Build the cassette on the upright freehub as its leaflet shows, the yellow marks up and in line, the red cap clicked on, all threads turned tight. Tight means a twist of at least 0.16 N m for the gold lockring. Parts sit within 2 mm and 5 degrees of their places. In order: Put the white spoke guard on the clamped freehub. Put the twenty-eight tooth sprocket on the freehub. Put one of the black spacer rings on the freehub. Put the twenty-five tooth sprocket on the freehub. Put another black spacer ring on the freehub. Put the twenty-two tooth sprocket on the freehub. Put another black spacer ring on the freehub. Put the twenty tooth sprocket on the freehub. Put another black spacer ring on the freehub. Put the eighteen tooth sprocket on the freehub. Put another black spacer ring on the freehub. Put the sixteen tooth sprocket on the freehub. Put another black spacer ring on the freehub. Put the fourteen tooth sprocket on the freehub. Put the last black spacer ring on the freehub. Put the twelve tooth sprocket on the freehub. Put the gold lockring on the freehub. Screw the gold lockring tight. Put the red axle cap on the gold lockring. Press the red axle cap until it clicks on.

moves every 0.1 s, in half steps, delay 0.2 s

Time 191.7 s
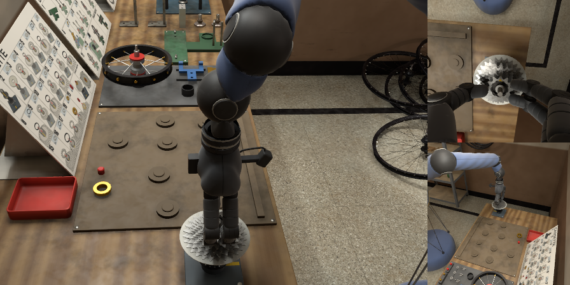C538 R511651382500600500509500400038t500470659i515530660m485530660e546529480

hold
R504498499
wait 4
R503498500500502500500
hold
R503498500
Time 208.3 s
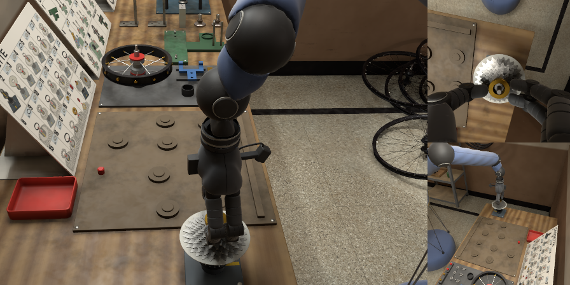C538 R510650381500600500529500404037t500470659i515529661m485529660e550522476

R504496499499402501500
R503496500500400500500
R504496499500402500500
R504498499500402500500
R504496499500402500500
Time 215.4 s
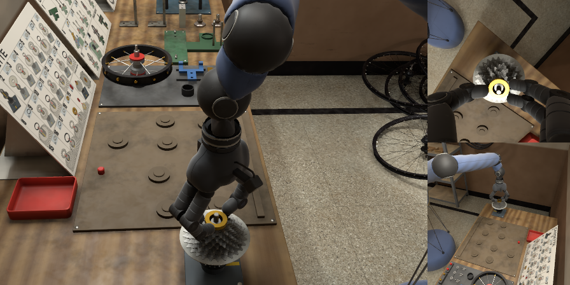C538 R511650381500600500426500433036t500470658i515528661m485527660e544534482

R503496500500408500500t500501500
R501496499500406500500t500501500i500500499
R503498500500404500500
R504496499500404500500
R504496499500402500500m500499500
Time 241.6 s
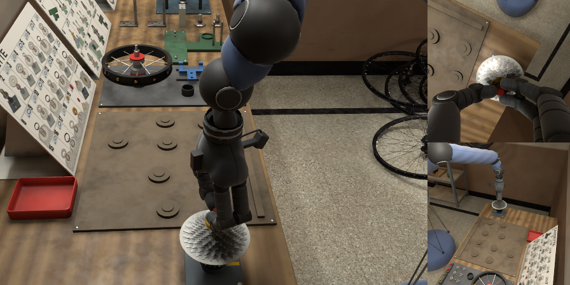C538 R511647382499600500542501409005t500485658i515512660m485512660e552519477

R501486501i500501500m500501500
R501486504
R499490510
R496494513
R497498511
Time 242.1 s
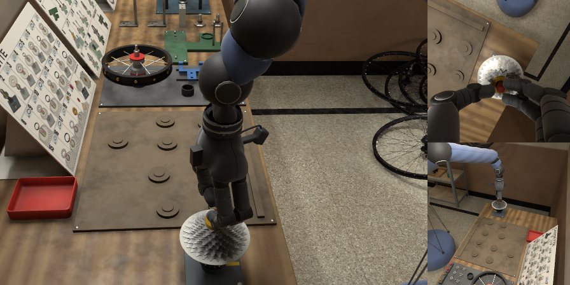C538 R511644382499600500542500409013t500482659i515517660m485517660e552518478

R500502508500502500500
R501504504
R503506500500500500500
R503506500
R503506500
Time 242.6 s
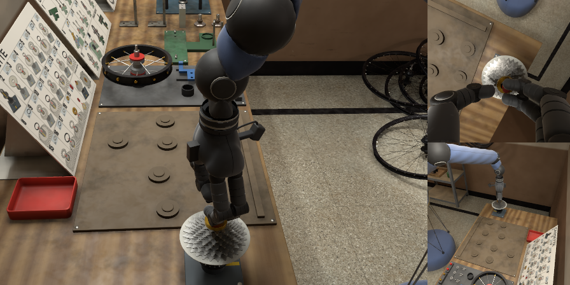C538 R509645385500600500542500409013t500482659i515517660m485517660e552519480

R503508500
R503510500
R503512503
R503512503i500502502m500501502
Ri500502503m500502503
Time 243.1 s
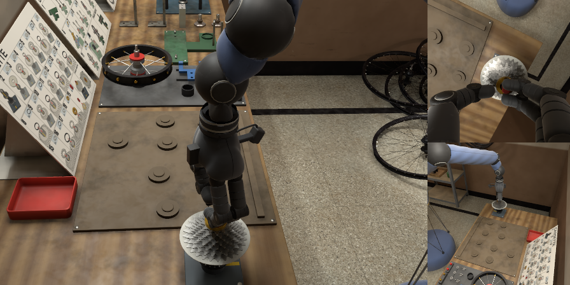C538 R509646384500600500542500409012t500482659i515515659m485516659e552520480

hold
Ri500503504m500503504
hold
R503508503t500496500i500509505m500508505
R503500503t500487500i500518504m500517504
R503488503t500482503i500530508m500530508
R506460500t500481508i500532509m500532509
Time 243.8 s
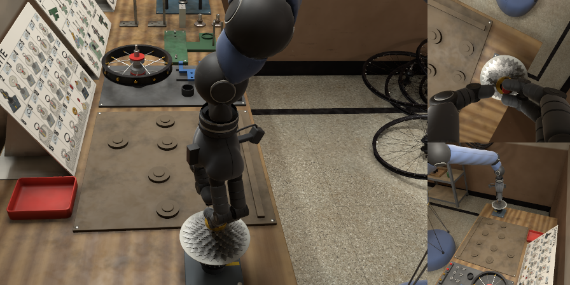C538 R509646385500600499542499409015t500480659i515516659m485517659e552520480

R511432500t500488507i500517507m500517507
R523410506i500501503m500501503
R534406511t500499501i500494501m500494501
R545410514
R552418516e530474527
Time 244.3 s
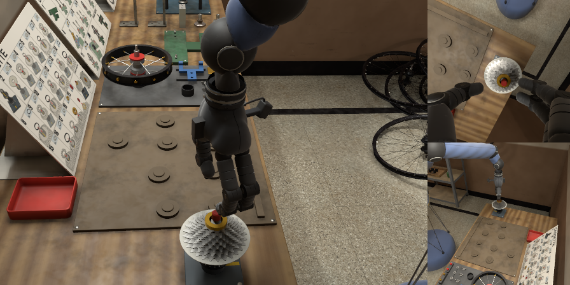C538 R512631386499600500542500409064t500459667i515545669m485545669e557514483

R549434516t500499500
R541450513t500499501
R531464508
R523474506
R517484503
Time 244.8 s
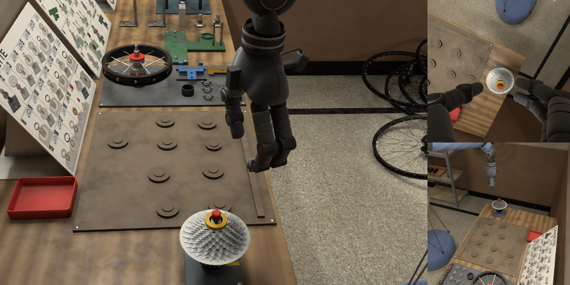C538 R524614390499600499542500409061t500458667i515541669m485541669e565506491

R510490501
hold
hold
hold
R504496501
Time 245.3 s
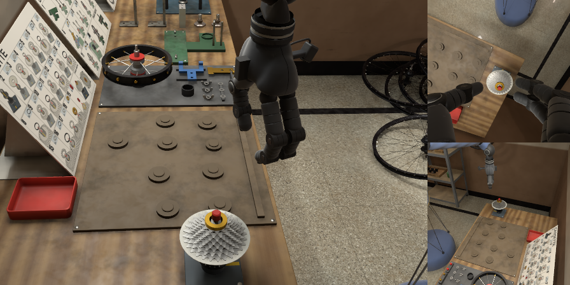C538 R526611390500600500542500409061t500458668i515541669m485541669e567504492

hold
hold
hold
hold
hold
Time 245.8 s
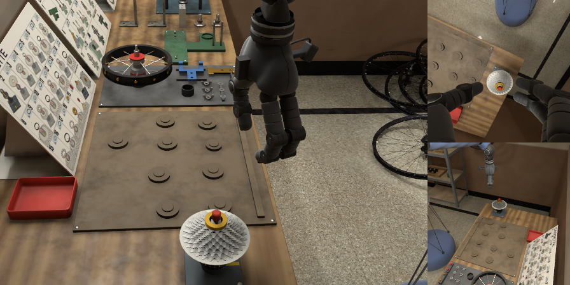C538 R526611390500600500542500409061t500458668i515541669m485541669e568504492

hold
hold
hold
hold
hold
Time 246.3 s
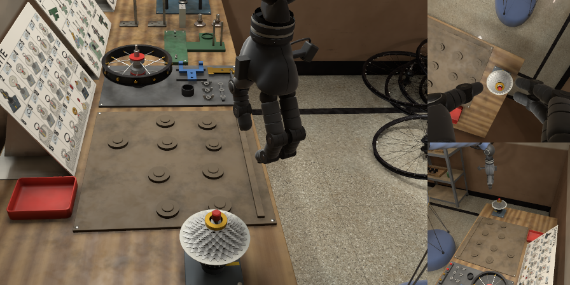C538 R526611390500600500542500409061t500458668i515541669m485541669e568504492

done
